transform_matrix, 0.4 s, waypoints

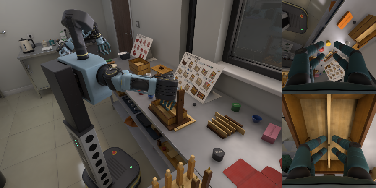R 381 -348 66, 0 0 -100, 94 -35 0, 11, tips 19 -13 130, 19 14 130, -19 14 130, -19 -13 130. L 412 297 343, 23 -18 -96, 93 32 16, 22, tips 19 19 131, 19 -19 131, -19 -19 131, -19 19 131. Base. Camera -344 -840 753, 59 60 -54, 67 -73 -9
right matrix: 0.346 0.938 0.001 0.381 0.938 -0.346 0.002 -0.348 0.002 0.001 -1.000 0.066; gripper: 0.011; thumb: 0.019 -0.013 0.130; index: 0.019 0.014 0.130; middle: -0.019 0.014 0.130; ring: -0.019 -0.013 0.130
left matrix: -0.281 0.932 0.228 0.412 0.928 0.325 -0.183 0.297 -0.245 0.160 -0.956 0.343; gripper: 0.022; thumb: 0.019 0.019 0.131; index: 0.019 -0.019 0.131; middle: -0.019 -0.019 0.131; ring: -0.019 0.019 0.131
base: 0.000 0.000 0.000

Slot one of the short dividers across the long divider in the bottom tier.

right matrix: 0.343 0.938 0.048 0.393 0.938 -0.345 0.036 -0.328 0.051 0.033 -0.998 0.214; gripper: 0.021; thumb: 0.019 -0.018 0.130; index: 0.019 0.019 0.131; middle: -0.019 0.019 0.131; ring: -0.019 -0.019 0.131
left matrix: -0.281 0.932 0.229 0.411 0.928 0.324 -0.182 0.297 -0.244 0.162 -0.956 0.344; ring: -0.019 0.020 0.131
